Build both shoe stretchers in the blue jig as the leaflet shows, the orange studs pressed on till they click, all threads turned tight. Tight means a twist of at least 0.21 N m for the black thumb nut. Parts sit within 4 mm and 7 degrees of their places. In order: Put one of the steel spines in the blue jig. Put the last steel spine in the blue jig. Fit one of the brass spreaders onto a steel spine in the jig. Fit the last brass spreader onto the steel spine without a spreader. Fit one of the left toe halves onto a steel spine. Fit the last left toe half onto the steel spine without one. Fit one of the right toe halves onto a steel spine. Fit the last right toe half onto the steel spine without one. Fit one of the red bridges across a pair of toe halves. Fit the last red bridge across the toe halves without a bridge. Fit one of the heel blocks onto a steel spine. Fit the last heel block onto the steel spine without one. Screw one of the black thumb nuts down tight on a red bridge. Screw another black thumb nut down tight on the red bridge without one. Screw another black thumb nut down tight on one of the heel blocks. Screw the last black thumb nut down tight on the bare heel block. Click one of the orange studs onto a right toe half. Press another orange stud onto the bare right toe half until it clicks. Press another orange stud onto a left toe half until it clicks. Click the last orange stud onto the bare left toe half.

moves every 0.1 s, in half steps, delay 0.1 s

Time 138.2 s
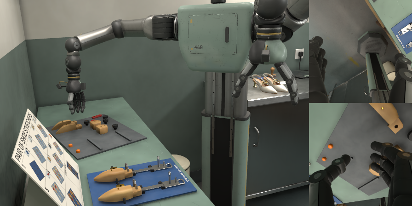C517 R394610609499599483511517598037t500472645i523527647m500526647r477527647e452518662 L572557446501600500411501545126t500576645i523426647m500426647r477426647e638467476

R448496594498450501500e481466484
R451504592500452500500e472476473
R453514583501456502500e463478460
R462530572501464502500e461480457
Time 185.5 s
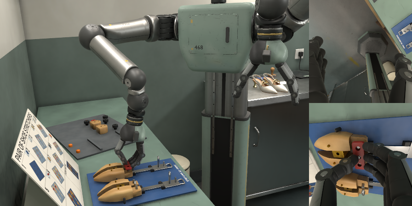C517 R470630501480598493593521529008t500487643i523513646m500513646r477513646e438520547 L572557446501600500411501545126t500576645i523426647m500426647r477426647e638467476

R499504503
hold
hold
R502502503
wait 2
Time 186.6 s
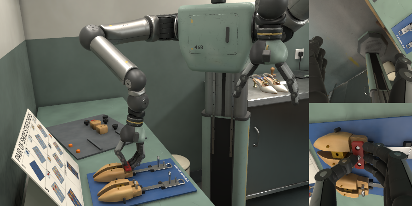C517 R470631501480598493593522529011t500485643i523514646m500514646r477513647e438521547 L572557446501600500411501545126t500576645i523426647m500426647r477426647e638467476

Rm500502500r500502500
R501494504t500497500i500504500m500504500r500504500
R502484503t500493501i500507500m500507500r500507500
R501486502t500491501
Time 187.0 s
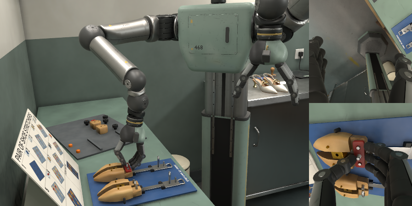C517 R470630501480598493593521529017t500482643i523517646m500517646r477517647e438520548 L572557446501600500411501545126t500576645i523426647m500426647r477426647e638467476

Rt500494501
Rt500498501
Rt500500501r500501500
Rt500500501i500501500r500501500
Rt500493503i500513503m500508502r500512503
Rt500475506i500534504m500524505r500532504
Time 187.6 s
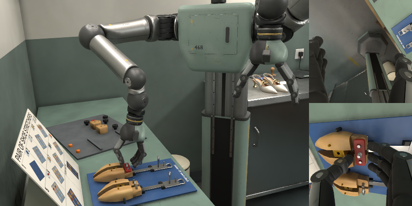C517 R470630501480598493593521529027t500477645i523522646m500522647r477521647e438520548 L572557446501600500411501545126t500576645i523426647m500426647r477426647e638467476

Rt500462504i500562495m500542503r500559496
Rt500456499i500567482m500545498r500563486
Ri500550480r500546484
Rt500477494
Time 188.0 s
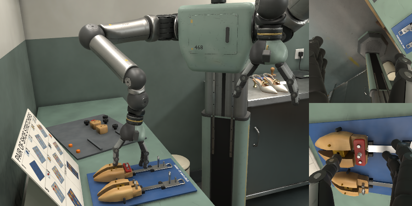C517 R470630501480598493593521529105t500441650i523584642m500563650r477581644e438520548 L572557446501600500411501545126t500576645i523426647m500426647r477426647e638467476

Rt500488496i500511491r500513491
Ri500505496r500510492
R501496502
R501484502
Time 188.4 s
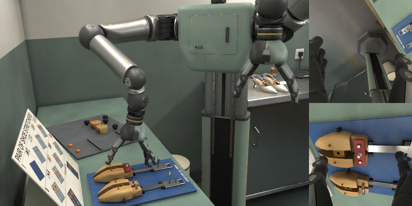C517 R470630501480598493593521529126t500426645i523602629m500573647r477599632e438520548 L572557446501600500411501545126t500576645i523426647m500426647r477426647e638467476

R499470503t500501500m500499500r500502498
R499460506t500505500m500496500
R498456508500502500500t500509500m500492500
R491462523502508499500t500511500m500490500
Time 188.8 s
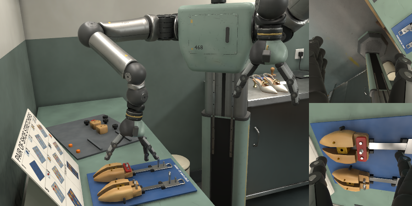C517 R470623502480598493593521529125t500428645i523603629m500571647r477602629e437516549 L572557446501600500411501545126t500576645i523426647m500426647r477426647e638467476

R481470540501514497500t500510499m500490499
R467480561501524497500t500509499m500490499
R459488579502530496500t500507500m500490500e466490567
R454494589501532494500t500506500m500489500
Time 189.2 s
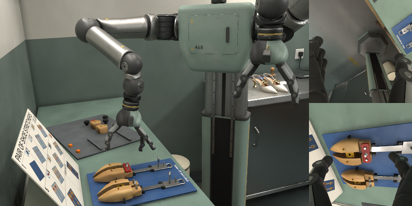C517 R465618512481598496597519516101t500439645i523603629m500558647r477602629e431513561 L572557446501600500411500545126t500576645i523426647m500426647r477426647e638467476

R452498593501534494500t500506500m500489500
R452504596501536494500t500507500m500489500
R452504596499536496500t500508500m500489500
R452504596499536496500t500508500m500488500
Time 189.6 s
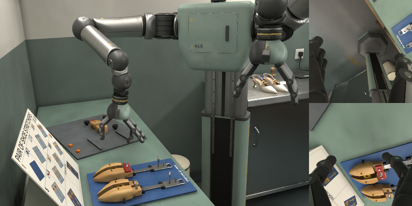C517 R454618532485599501598515490082t500445645i523603629m500545647r477602629e424514585 L572557446501600500411501545126t500576645i523426647m500426647r477426647e638467475

R452502593499534496500t500509500m500488500
R452502593498534494500t500509500m500488500
R452502593498534494500t500509500m500490500
R452502596499536496500t500509500m500495500
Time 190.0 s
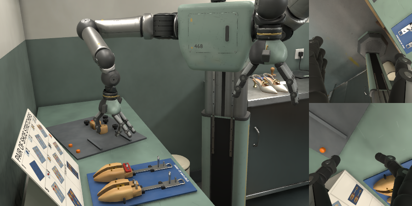C517 R444619552490599503593511465060t500454645i523603629m500532647r477602629e424517614 L572557446501600500411501545126t500576645i523426647m500426647r477426647e638467475

R452502596499536496500t500509500m500496500e536520620
R453502595498536497500t500510500e546522616
R454502592498534497500t500511500e549512607
R452502593497534495500t500503499m500494499e552500590
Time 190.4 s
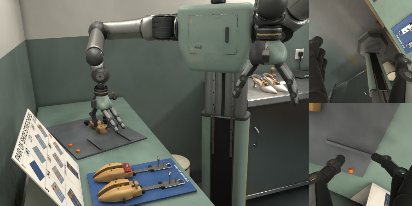C517 R433619573494600504581507441046t500464645i523603629m500527647r477602629e434521640 L572557446501600500411501545126t500576645i523426647m500426647r477426647e638467476

R452502596498534497500t500511497i500497502m500482494r500496504e554494582
R453502595498534497500t500502500i500499500m500501500r500501500e550486570
R454502592496536498500t500505499m500498499r500500501
R453502595496536498500t500500501i500502498m500510503r500501499
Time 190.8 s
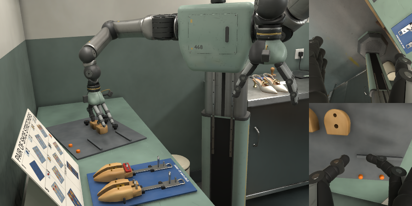C517 R421620596499600502560502420032t500471644i523601630m500521645r477602630e446518657 L572557446501600500411501545126t500576645i523426647m500426647r477426647e638468476

R453502595496534498500r500501499
R453502595496534498500i500501500
R453502595494536499500e534502532
R455506594494534499500e530510526
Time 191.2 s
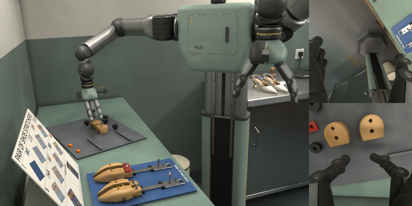C517 R410621617501600498536498407037t500471645i523603629m500526647r477602629e456517665 L572557446501600500411501545126t500576645i523426647m500426647r477426647e638468476

R457512590496532501500
R463520576497528499500
R471528561497522499500
R482530537498514501500
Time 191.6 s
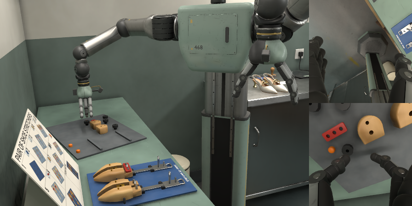C517 R403625632502600495518495402037t500471645i523602629m500526647r477603629e458519667 L572557446501600500411501545126t500576645i523426647m500426647r477426647e638468476

R494528519501508502500
R500516507
hold
R504496499498500501500
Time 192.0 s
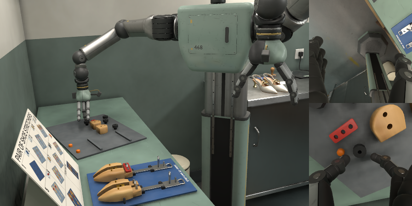C517 R401630636501600495512495401037t500471645i523602629m500526647r477603629e457520666 L572557446501600500411501545126t500576645i523426647m500426647r477426647e638468476

hold
R502498499
R500500500
R503506501
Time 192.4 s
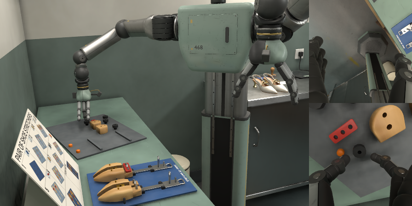C517 R401630636501600494512494401037t500471645i523602629m500526647r477603629e458520667 L572557446501600500411501545126t500576645i523426647m500426647r477426647e638468476

R506514501
R506520501
R504522502
R504518502e495514496
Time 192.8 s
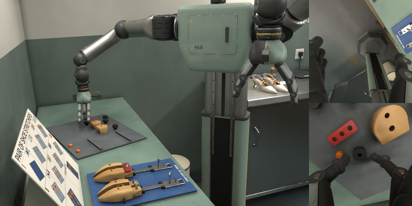C517 R401634636501600494512494401037t500471645i523602629m500526647r477603629e456521666 L572557446501600500411501545126t500576645i523426647m500426647r477426647e638468476

R503512501
R503506501
hold
hold
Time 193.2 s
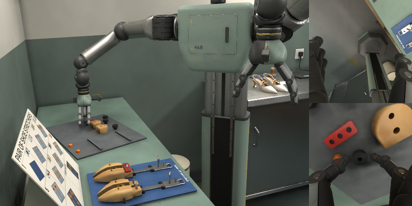C517 R401636636501600494512494401037t500471645i523602629m500526647r477603629e456522665 L572557446501600500411501545126t500576645i523426647m500426647r477426647e638468476

Rt500502500m500498500
Rt500505500m500495500
hold
Rt500505500m500495500
Rt500505500m500495500
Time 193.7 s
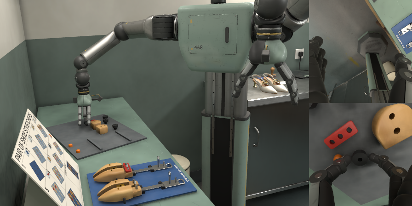C517 R401636636501600494512494401029t500475645i523602629m500522647r477603629e456522665 L572557446501600500411501545126t500576645i523426647m500426647r477426647e638468476

Rt500505500m500495500
Rt500501500m500497499
Rt500505499i500499501m500491497r500498502
Rt500509497i500495504m500485494r500494505
Rt500511496i500492506m500484494
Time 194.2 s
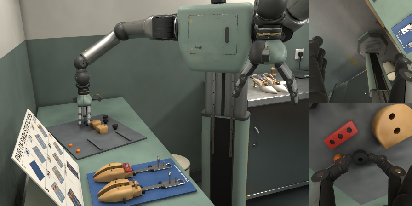C517 R401636636501600494512494401025t500477645i523602630m500520647r477602630e456522665 L572557446501600500411501545126t500576645i523426647m500426647r477426647e638468476

Rt500512496i500493506m500483494r500494505
Ri500494505r500494505
Ri500493505r500494505
Rr500493505
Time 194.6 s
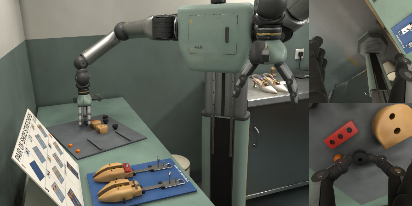C517 R401636636501600494512494401024t500478645i523594636m500519646r477595636e456522665 L572557446501600500411501545126t500576645i523426647m500426647r477426647e638468476

hold
Ri500495503
Ri500495503r500497502
hold
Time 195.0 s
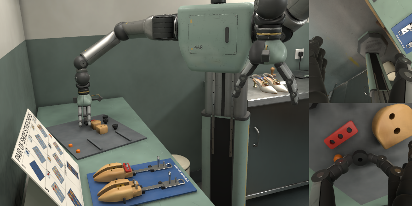C517 R401636636501600494512494401024t500478645i523587641m500519646r477589640e456522665 L572557446501600500411501545126t500576645i523426647m500426647r477426647e638468476

R504498499
Ri500497501
hold
hold
R503486501i500496502
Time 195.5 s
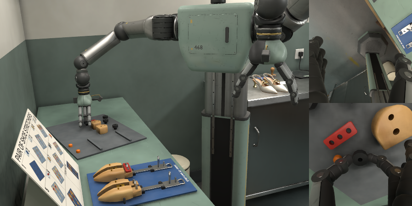C517 R401636635501600494512494401024t500478645i523582643m500519646r477587641e456522666 L572557446501600500411501545126t500576645i523426647m500426647r477426647e638468476

R501476502
R496476498
R489484491
R483494490
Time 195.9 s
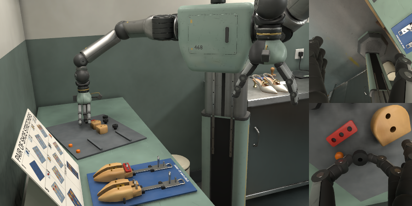C517 R401633635501600494512494401024t500478645i523579645m500519646r477587641e456521665 L572557446501600500411501545126t500576645i523426647m500426647r477426647e638468476

R485504493
R492504496
R499500498
hold
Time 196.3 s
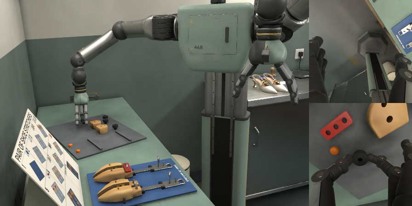C517 R398633633501600495512494401024t500478645i523578645m500519646r477587641e454521664 L572557446501600500411501545126t500576645i523426647m500426647r477426647e638468476

hold
R503500501
R501506502
R501508502
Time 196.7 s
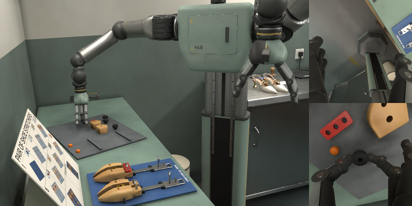C517 R398634633501600494512494401024t500478645i523578645m500519646r477587641e454521663 L572557446501600500411501545126t500576645i523426647m500426647r477426647e638468476

R503510501
R503508501
R503504501
R503502501
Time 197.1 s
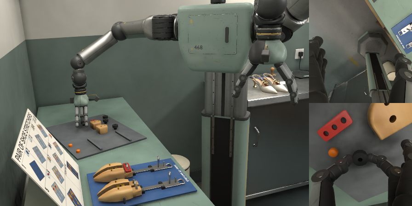C517 R398636634501600494512494401024t500478645i523578645m500519646r477587641e453522663 L572557446501600500411501545126t500576645i523426647m500426647r477426647e638468476

R503502501
hold
hold
R504500502t500509497i500499500m500488496
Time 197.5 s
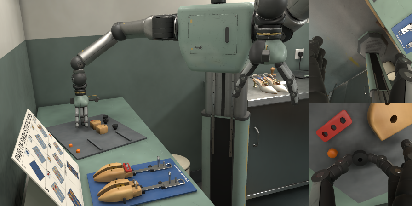C517 R398637633501600494512494401023t500478645i523578645m500519646r477587641e453522663 L572557446501600500411501545126t500576645i523426647m500426647r477426647e638468476

Rt500503499i500499500m500496499
Rt500499500i500501500m500501500
Ri500501500
R501498502t500499500
R501494502t500498500m500500499
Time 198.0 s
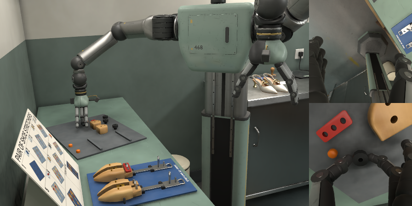C517 R398637634501600494512494401027t500477645i523579645m500521647r477587641e453522663 L572557446501600500411501545126t500576645i523426647m500426647r477426647e638468476

R503484501t500496500m500502500
R503474501t500494500i500508496m500505500r500505497
R503470501t500496500i500513492r500508494
R503472501t500498500i500517489r500511492
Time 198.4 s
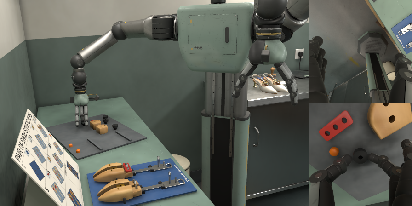C517 R398633634501600494512494401033t500473645i523582644m500524646r477589640e454521664 L572557446501600500411501545126t500576645i523426647m500426647r477426647e638468476

R503480501i500516489r500510492e505500504
Ri500512491r500509493e501506502
Ri500507494
Ri500503497
